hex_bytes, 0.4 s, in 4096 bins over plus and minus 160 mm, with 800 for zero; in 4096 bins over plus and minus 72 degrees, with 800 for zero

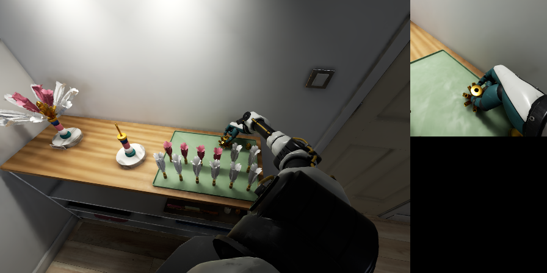R 115 687 651, -51 85 -15, -27 1 96, 14, tips 15 26 124, 15 66 125, 6 44 71, -10 40 62, -21 40 56. Base. Head -46 46. Camera 1551, 0 72 69, 100 0 0

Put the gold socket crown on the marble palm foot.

AD38DC7B07E680884BFFF8087FF7F48008008008018017D58017FE7D77F880E7DD800800800800800
